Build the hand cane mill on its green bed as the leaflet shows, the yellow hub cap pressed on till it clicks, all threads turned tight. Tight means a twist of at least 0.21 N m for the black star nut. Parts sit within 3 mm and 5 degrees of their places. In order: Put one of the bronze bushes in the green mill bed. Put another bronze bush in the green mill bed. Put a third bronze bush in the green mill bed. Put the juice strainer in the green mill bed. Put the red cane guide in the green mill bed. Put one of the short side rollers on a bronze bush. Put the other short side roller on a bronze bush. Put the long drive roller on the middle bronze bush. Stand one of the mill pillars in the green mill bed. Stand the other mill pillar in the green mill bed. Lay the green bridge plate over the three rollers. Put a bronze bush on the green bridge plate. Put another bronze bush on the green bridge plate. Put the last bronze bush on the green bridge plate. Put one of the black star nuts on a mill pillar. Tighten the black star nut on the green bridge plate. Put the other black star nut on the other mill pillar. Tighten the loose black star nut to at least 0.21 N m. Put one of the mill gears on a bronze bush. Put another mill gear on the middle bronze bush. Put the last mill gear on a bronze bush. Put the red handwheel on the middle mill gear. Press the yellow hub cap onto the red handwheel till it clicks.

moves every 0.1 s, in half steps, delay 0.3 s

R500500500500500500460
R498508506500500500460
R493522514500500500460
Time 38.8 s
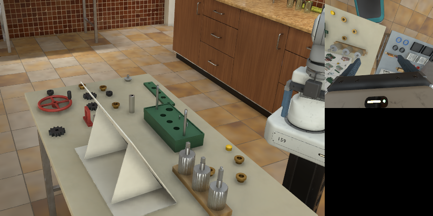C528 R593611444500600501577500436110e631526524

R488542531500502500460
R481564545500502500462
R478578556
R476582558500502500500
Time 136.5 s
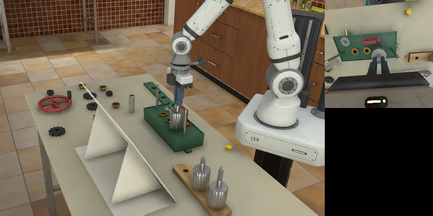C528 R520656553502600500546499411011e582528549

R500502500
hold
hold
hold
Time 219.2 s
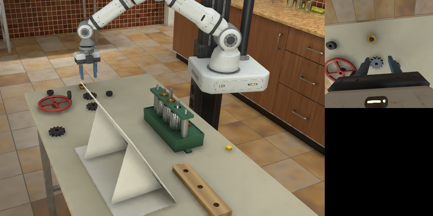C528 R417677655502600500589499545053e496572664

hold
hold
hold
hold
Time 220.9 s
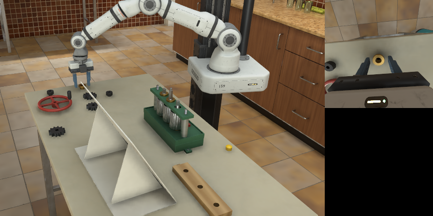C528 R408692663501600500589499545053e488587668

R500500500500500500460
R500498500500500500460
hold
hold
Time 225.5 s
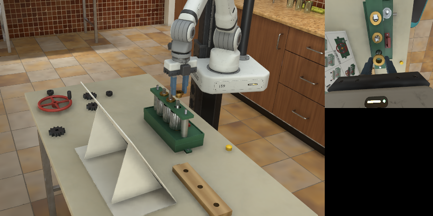C528 R520645553501600501589499545035e557540625

R501510501
R500508500
R500506500
hold
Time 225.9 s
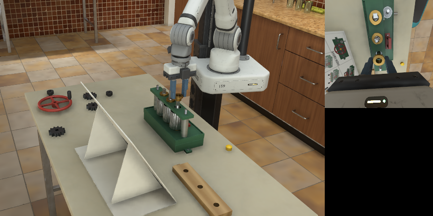C528 R520649553501600501589499545035e556541623

hold
hold
R500512500
R499526501
R499528501
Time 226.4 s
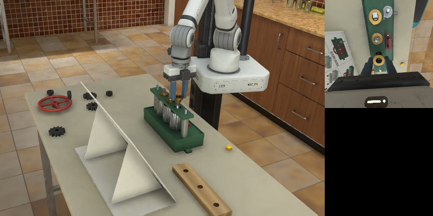C528 R520650553501600501589499545035e556541623

R500522500
R500518500
R500516500
R500514500
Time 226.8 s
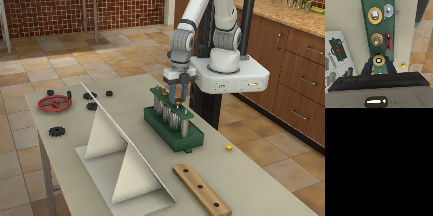C528 R520654553501600501589499545035e555542621

R501514501
hold
hold
R500502500
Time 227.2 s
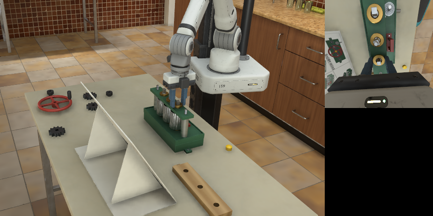C528 R520658553501600501589499545035e554543620

hold
R500502500500500500510
R500502500500500500509
hold
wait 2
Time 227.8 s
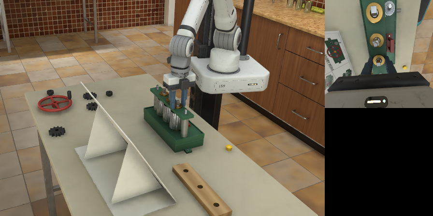C528 R520659553500600501589499545035e554544619

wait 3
R500484500500500500504
R499464501
R492434510
R483416520
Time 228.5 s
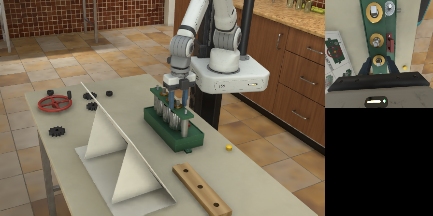C528 R520659553500600501589499545044e554544619

R468420540
R454440556
R440468571
R434490579
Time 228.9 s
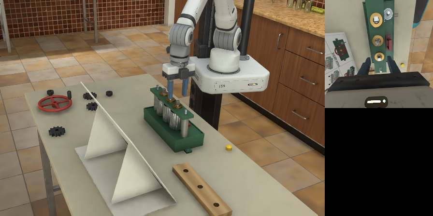C528 R518647555500600501589499545048e556539625

R431510582
R433522580
R434528579
R434530579
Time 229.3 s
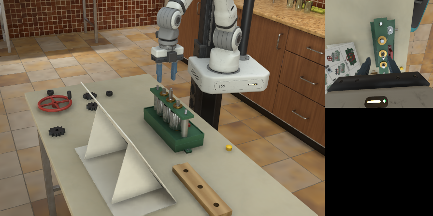C528 R507639569501600500589499545048e554535635

R434534579
R436538578
R439542575
R439546575
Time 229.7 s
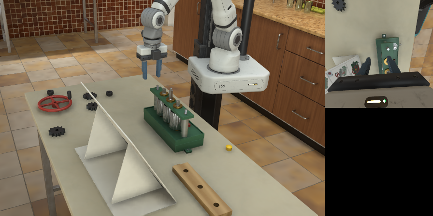C528 R492644586501600500589499545048e548535641

R439550575
R439550572
R440550571
R440550574
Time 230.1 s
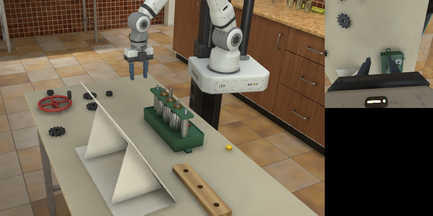C528 R479653603501600500589499545048e540537644

R440550574
R439550572
R439550572
R440550574
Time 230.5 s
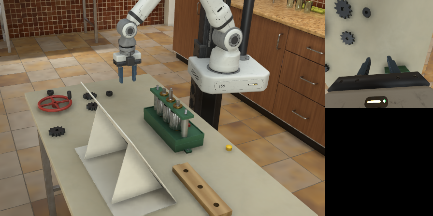C528 R466664618501600500589499545048e528543648

R443548571
R446546565
R457536550
R470524535
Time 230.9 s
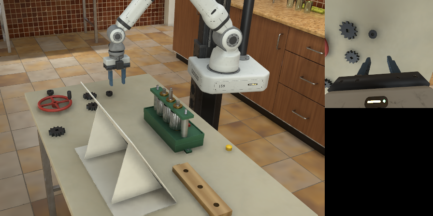C528 R453675634501600500589499545048e516550653

R486510518
hold
hold
hold
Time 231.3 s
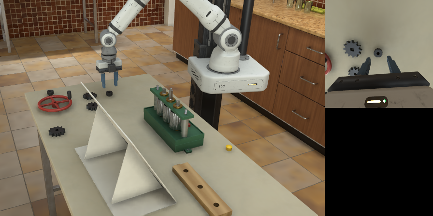C528 R444683645501600500589499545048e508557658

R499512499
R499528499
R501542499
R501546499
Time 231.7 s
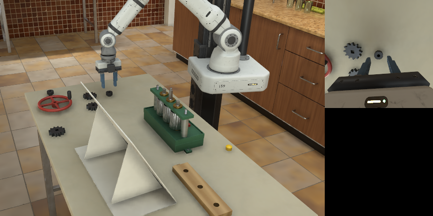C528 R444683646501600500589499545048e507558658

R500538500
R500526500
R500512500
hold
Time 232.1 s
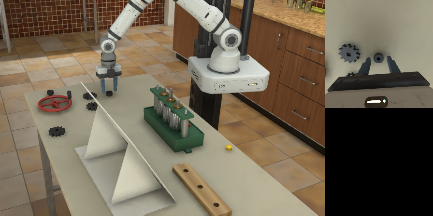C528 R444691646501600500589499545048e504562657

hold
hold
R500500500500500500460
R500500500500500500460
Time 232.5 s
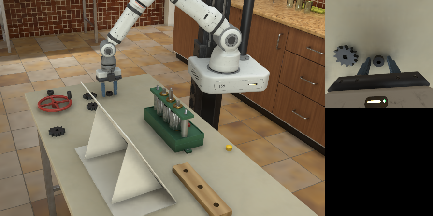C528 R444694645501600500589499545048e502564657

R500500500500500500460
R500500500500500500464
hold
hold
hold
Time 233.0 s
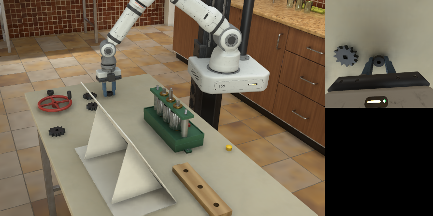C528 R444694645501600500589499545031e502564657

hold
R504480496
R510460491500498500500
R530440473500494500500
R549432453500492500500
R564432439501490499500
